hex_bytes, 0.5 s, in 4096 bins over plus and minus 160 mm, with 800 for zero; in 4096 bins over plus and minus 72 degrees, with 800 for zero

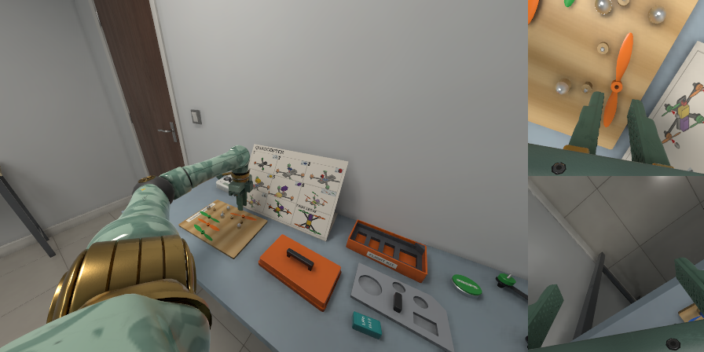R 439 363 -276, 0 100 0, -50 0 86, 110. L -89 429 598, 0 100 -1, 36 0 93, 25. Base. Head 60 26. Camera 500, 0 44 90, 100 0 0

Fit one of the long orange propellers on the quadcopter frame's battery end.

8008008008008008000007FF7FC89D800800800C5F800800800800800
